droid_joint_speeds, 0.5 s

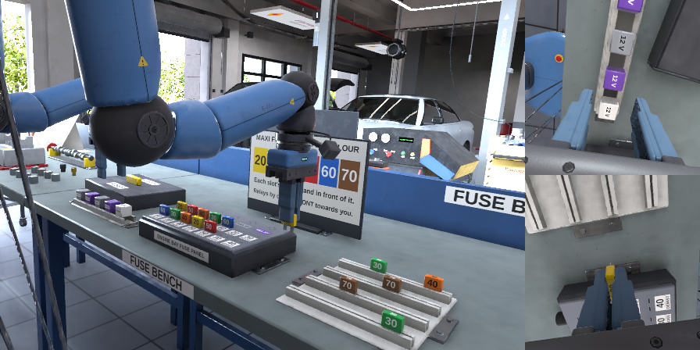R joints 1 2 105 0 -107 -93, 447 -221 978, 0 -1 -100, -100 -3 0, 8. L joints 17 -8 117 0 -109 -106, 365 305 984, 0 0 -100, 100 3 0, 44. Torso joints 840. Base. Camera -115 -655 1176, 73 66 -18, 68 -73 5

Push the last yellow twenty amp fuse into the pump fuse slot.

[-0.56, 0.08, -0.16, 0.00, 0.08, 0.56, 1.00, 0.00, 0.00, 0.00, 0.00, 0.00, 0.00, 0.54, 0.000, 0.000, 0.000, 0.000]
